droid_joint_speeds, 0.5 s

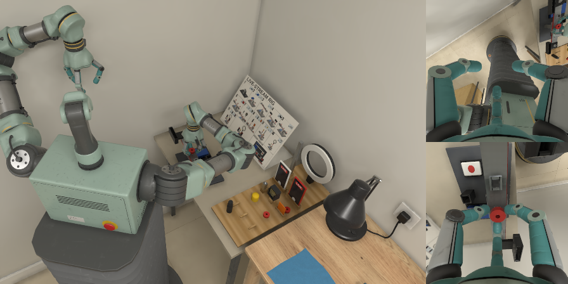R joints 64 36 -72 97 -148 113 110, 508 -190 155, 1 2 -100, 1 100 2, 31, tips 0 -23 146, 21 12 146, -20 13 146. L joints 125 38 -79 107 -107 143 -23, 364 171 571, -1 0 -100, 69 -72 -1, 59, tips 0 38 139, 32 -19 139, -32 -19 139. Torso joints 489. Base. Camera -520 -392 1340, 68 7 -73, 17 -98 6

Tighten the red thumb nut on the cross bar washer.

[0.14, -0.01, -0.19, -0.03, 0.13, -0.09, -0.65, 0.76, 0.000, -0.003, 0.001, 0.003, 0.002, 0.000, -0.004, 0.000, 0.000, 0.00, 0.00, 0.00, 0.00, 0.00, 0.00, 0.00, 0.58, 0.000, 0.000, 0.000, 0.000, 0.000, 0.000, 0.000, 0.000, 0.000, 0.000, 0.000, 0.000, 0.000]
